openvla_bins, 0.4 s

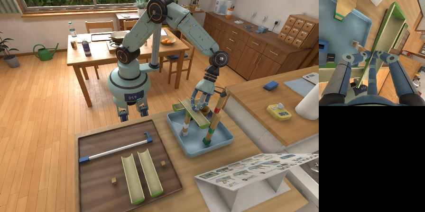R 183 14 779, -35 90 25, -87 -21 -45, 0, tips 0 -11 146, 6 3 146, -4 5 146. Base. Camera 773, 5 -72 -70

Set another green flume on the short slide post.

128 134 134 128 128 128 17 128 128 128 128 128 128 128 128 128 128 128 128
